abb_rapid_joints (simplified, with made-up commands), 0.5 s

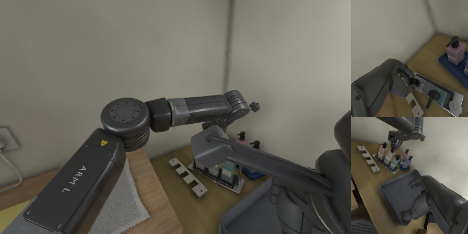R joints 143 24 -82 126 -79 99 -71, 335 -38 1058, 0 1 -100, 99 -13 0, 75, tips 15 2 125, 24 91 125, 6 91 126, -10 40 66, -21 39 60. L joints 123 10 -112 62 81 -86 91, 673 109 958, 0 0 -100, -75 -66 0, 13, tips 15 -30 124, 24 -60 126, 6 -56 125, -9 -40 58, -21 -40 53. Torso joints 177. Base. Head 25 14. Camera 171 40 1293, 82 42 -40, 42 -90 -7
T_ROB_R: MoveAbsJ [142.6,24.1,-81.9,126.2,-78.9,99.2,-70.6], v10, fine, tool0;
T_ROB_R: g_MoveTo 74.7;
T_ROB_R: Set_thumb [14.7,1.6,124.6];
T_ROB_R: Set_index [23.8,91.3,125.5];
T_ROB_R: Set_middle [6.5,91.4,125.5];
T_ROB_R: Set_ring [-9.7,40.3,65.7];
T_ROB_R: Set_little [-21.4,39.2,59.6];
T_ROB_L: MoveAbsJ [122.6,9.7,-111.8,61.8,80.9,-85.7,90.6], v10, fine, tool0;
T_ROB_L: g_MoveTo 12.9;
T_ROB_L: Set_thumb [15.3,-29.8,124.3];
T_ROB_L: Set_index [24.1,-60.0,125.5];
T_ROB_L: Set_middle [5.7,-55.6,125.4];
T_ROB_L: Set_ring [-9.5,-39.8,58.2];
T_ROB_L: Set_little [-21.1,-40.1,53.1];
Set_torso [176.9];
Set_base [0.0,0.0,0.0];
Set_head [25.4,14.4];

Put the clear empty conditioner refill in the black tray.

T_ROB_R: g_MoveTo 75.0;
T_ROB_R: Set_thumb [14.8,1.0,124.6];
T_ROB_R: Set_index [23.8,91.4,125.5];
T_ROB_R: Set_middle [6.4,91.6,125.6];
T_ROB_R: Set_ring [-9.8,40.1,65.0];
T_ROB_R: Set_little [-21.3,39.2,59.0];
T_ROB_L: MoveAbsJ [129.3,5.4,-108.2,49.0,84.9,-92.4,78.7], v300, fine, tool0;
T_ROB_L: g_MoveTo 0.6;
T_ROB_L: Set_thumb [16.1,-42.6,120.5];
T_ROB_L: Set_index [22.8,-53.1,122.9];
T_ROB_L: Set_middle [5.5,-50.0,122.8];
T_ROB_L: Set_ring [-10.4,-41.6,56.6];
T_ROB_L: Set_little [-21.2,-41.4,51.3];
Set_head [25.2,14.4];
